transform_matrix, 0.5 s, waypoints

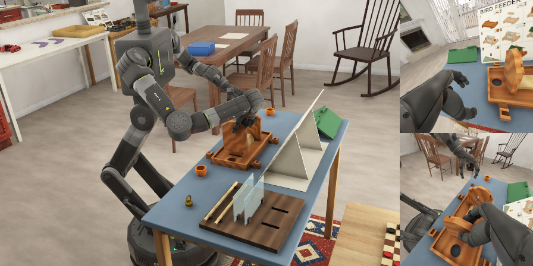R 406 -123 147, -47 -4 -88, 13 98 -11, 11, tips 17 30 125, 24 56 126, 5 55 125, -10 44 56, -22 42 51. L 371 188 113, 18 -33 -93, -96 -25 -10, 60, tips 15 -9 124, 24 -84 125, 7 -84 125, -9 -40 66, -21 -40 59. Base. Camera 655 -1562 860, -25 86 -44, 97 24 -8
right matrix: -0.872 0.132 -0.471 0.406 0.170 0.985 -0.039 -0.123 0.459 -0.113 -0.881 0.147; gripper: 0.011; thumb: 0.017 0.030 0.125; index: 0.024 0.056 0.126; middle: 0.005 0.055 0.125; ring: -0.010 0.044 0.056; little: -0.022 0.042 0.051
left matrix: 0.195 -0.964 0.181 0.371 -0.910 -0.247 -0.333 0.188 0.366 -0.100 -0.925 0.113; gripper: 0.060; thumb: 0.015 -0.009 0.124; index: 0.024 -0.084 0.125; middle: 0.007 -0.084 0.125; ring: -0.009 -0.040 0.066; little: -0.021 -0.040 0.059
base: 0.000 0.000 0.000

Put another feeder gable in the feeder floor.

right matrix: -0.872 0.131 -0.471 0.406 0.169 0.985 -0.039 -0.122 0.459 -0.113 -0.881 0.136; gripper: 0.000; thumb: 0.016 0.057 0.115; index: 0.021 0.042 0.120; middle: 0.005 0.048 0.121; ring: -0.011 0.043 0.055; little: -0.021 0.041 0.051
left matrix: 0.195 -0.964 0.182 0.371 -0.910 -0.247 -0.333 0.188 0.365 -0.101 -0.925 0.113; little: -0.021 -0.039 0.059
